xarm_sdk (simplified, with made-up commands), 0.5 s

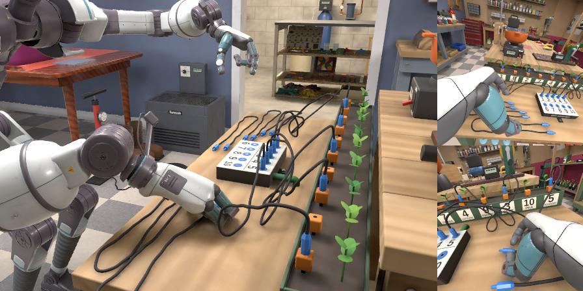R 831 -233 -1, 21 61 -77, 95 -32 0, 9, tips 25 36 131, 27 78 133, 9 54 90. L 692 287 192, 18 -62 -76, -96 -28 0, 50, tips 21 -9 153, 21 -106 154, 8 -54 93. Base. Camera 1084 -857 409, -35 86 -37, 93 37 0
right.set_servo_cartesian([830.6, -233.0, -1.5, 179.8, -40.0, 71.2])
right.set_gripper_position(67)
right.move_thumb(25.4, 35.9, 131.5)
right.move_index(26.5, 77.7, 133.4)
right.move_middle(8.7, 53.7, 90.1)
left.set_servo_cartesian([691.6, 286.5, 192.0, 180.0, -40.4, -73.6])
left.set_gripper_position(359)
left.move_thumb(21.3, -9.4, 153.4)
left.move_index(21.2, -106.0, 154.4)
left.move_middle(8.2, -54.2, 92.9)
base.move(0.0, 0.0, 0.0)

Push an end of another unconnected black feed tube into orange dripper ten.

right.set_servo_cartesian([827.2, -232.1, -0.2, 179.5, -39.8, 58.0])
right.set_gripper_position(27)
right.move_thumb(24.0, 40.1, 133.0)
right.move_index(26.5, 72.7, 135.4)
right.move_middle(8.7, 54.5, 93.0)
left.set_servo_cartesian([691.8, 286.4, 192.0, 180.0, -40.4, -73.6])
left.set_gripper_position(355)
left.move_thumb(21.9, -9.6, 153.2)
left.move_index(21.3, -106.1, 154.4)
left.move_middle(8.1, -53.7, 92.5)
